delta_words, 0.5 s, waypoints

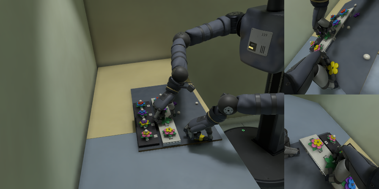R 45 637 870, 3 100 -6, -89 0 -46, 21, tips 17 22 106, 17 72 108, 6 43 72, -10 41 65, -21 39 58. L 171 662 760, 0 100 0, 93 0 -38, 24, tips 16 -20 107, 16 -74 108, 7 -43 74, -10 -40 66, -22 -39 60. Camera 667, -5 49 87, 100 9 0

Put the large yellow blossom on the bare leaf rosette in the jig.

R right 0 open 8t499495501i499505500m500500500r500500500l500500501 L down 2 tipaway 0 close 3t501498499i500505500m500500500r500500500l500500500
